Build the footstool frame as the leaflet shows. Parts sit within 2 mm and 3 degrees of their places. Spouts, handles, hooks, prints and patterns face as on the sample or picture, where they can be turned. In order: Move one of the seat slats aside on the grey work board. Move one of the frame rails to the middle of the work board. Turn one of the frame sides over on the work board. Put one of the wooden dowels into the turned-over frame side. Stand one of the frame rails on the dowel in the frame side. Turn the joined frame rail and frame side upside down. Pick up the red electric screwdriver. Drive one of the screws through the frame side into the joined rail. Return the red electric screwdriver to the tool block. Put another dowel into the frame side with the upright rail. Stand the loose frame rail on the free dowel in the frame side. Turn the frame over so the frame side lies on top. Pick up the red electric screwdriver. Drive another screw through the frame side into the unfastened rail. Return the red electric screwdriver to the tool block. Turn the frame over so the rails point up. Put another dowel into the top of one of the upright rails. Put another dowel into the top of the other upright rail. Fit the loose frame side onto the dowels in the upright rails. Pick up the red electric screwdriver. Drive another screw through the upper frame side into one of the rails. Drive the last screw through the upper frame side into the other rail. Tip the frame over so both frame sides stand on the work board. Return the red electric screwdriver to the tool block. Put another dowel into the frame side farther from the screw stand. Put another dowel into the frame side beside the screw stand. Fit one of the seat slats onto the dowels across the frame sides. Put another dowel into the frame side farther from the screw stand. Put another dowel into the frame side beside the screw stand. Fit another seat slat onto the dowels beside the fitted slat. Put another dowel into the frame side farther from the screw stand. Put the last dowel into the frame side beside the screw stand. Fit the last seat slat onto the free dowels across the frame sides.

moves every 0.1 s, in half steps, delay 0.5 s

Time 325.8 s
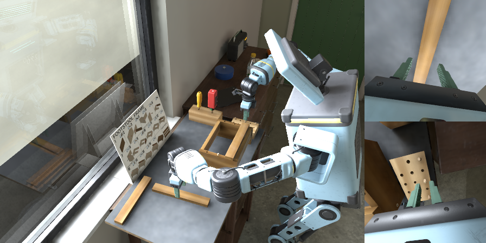C539 R578791616500600500544500590022e638712660 L486801494501600500464501407064e529722435

hold
R497510501 L497512503
R497520501 L494526504502502501500
R497524501502502501500 L497536503
R500520500 L497536501
R500514500499500502500 L499530502
R500510500 L500522500
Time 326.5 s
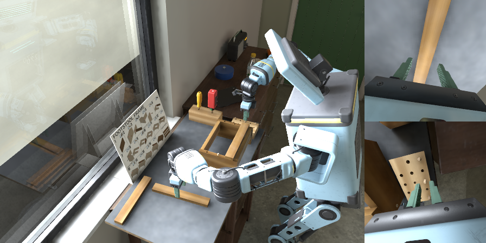C539 R578791616500600500544500590022e638712660 L486801494501600500464501407064e529722435

R500506500 L500512500
hold
hold
R500500500500500500478 L500500500500500500460
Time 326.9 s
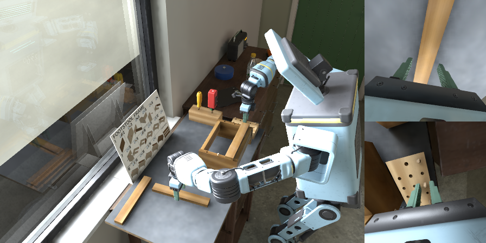C539 R578796616500600501545500590022e637714659 L486807495501600501463501407064e529725437

L500500500500500500460
L500500500500500500460
L500500500500500500460
L502500501500500500490
